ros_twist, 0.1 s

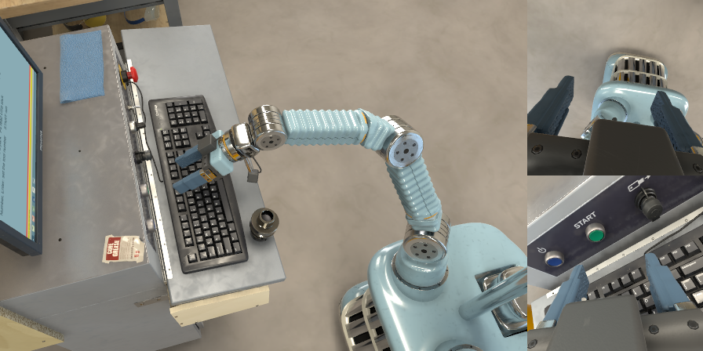R 655 -402 115, 87 -1 -50, -19 -93 -31, 70. L 424 202 80, 0 0 -100, 0 -100 0, 94. Camera 614 116 1068, -12 -44 -89, -96 26 0

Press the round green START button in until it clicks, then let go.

right_twist: {linear: {x: -0.132, y: 0.001, z: 0.094}, angular: {x: 0.00, y: 0.00, z: 0.00}}
right_gripper: {position: 0.094}
left_twist: {linear: {x: 0.000, y: 0.000, z: 0.000}, angular: {x: 0.00, y: 0.00, z: 0.00}}
left_gripper: {position: 0.094}
